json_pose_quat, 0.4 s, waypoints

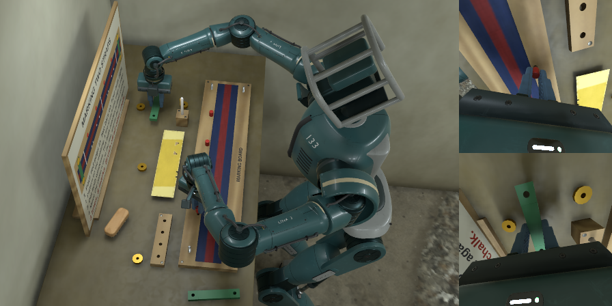R 585 -342 842, 0 0 -100, -100 8 0, 25. L 423 95 856, 0 0 -100, 83 -56 0, 13. Base. Camera 398 1006 2262, -4 -62 -78, -100 0 5
{"right": {"position": [0.585, -0.342, 0.842], "rotation": [0.000, 0.679, -0.734, -0.001], "gripper": 0.025}, "left": {"position": [0.423, 0.095, 0.856], "rotation": [0.002, -0.884, -0.467, 0.001], "gripper": 0.013}, "base": [0.000, 0.000, 0.000]}

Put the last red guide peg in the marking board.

{"right": {"position": [0.585, -0.342, 0.841], "gripper": 0.001}, "left": {"position": [0.423, 0.095, 0.840], "rotation": [-0.004, -0.885, -0.465, -0.005], "gripper": 0.000}}
